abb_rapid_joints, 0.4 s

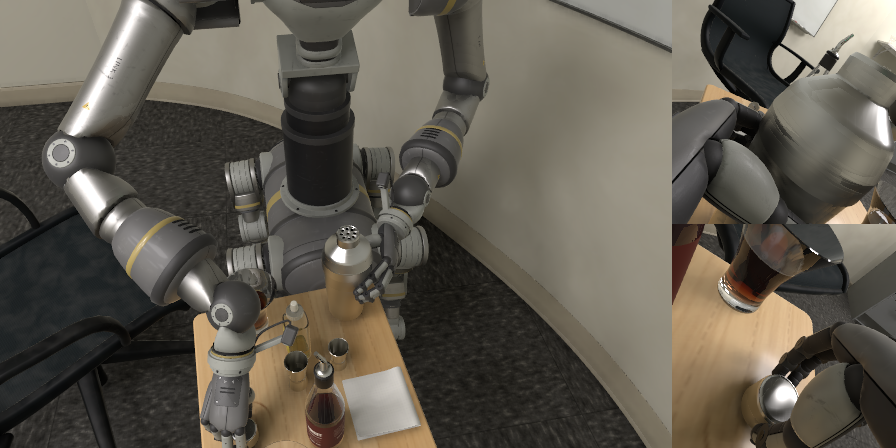R joints 63 40 -77 86 -164 59 -99, 649 -201 681, 1 0 -100, 97 -26 0, 38, tips 13 13 105, 20 63 105, 5 64 105, -8 34 56, -18 33 50. L joints -1 24 -32 112 -2 -3 89, 443 -8 762, 25 -93 -26, -97 -25 -3, 81, tips 12 11 103, 17 -86 105, 3 -86 105, -10 -86 102, -23 -86 87. Torso joints 193. Camera 968 -117 1431, -69 12 -72, 16 99 0
T_ROB_R: MoveAbsJ [63.1,39.6,-76.5,86.3,-163.9,58.9,-99.5], vmax, fine, tool0;
T_ROB_R: g_MoveTo 37.9;
T_ROB_R: Set_thumb [12.9,13.0,104.5];
T_ROB_R: Set_index [19.7,62.8,105.1];
T_ROB_R: Set_middle [5.0,64.2,105.0];
T_ROB_R: Set_ring [-8.4,33.6,55.8];
T_ROB_R: Set_little [-17.5,32.7,50.3];
T_ROB_L: MoveAbsJ [-0.8,23.7,-32.3,111.7,-2.2,-2.7,89.1], vmax, fine, tool0;
T_ROB_L: g_MoveTo 80.6;
T_ROB_L: Set_thumb [12.5,11.0,102.6];
T_ROB_L: Set_index [17.4,-86.4,105.0];
T_ROB_L: Set_middle [3.4,-85.8,104.9];
T_ROB_L: Set_ring [-10.4,-86.2,102.4];
T_ROB_L: Set_little [-23.3,-85.6,87.1];
Set_torso [192.7];

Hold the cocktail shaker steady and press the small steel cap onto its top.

T_ROB_R: g_MoveTo 21.2;
T_ROB_R: Set_thumb [12.7,17.4,104.7];
T_ROB_R: Set_index [19.9,60.9,105.3];
T_ROB_R: Set_middle [5.0,60.6,105.2];
T_ROB_R: Set_ring [-8.4,33.1,55.7];
T_ROB_R: Set_little [-17.2,32.7,50.4];
T_ROB_L: g_MoveTo 73.7;
T_ROB_L: Set_thumb [12.6,3.1,104.5];
T_ROB_L: Set_index [17.4,-86.3,104.8];
T_ROB_L: Set_middle [3.5,-77.0,104.9];
T_ROB_L: Set_ring [-10.4,-79.8,102.4];
T_ROB_L: Set_little [-23.7,-77.8,90.4];
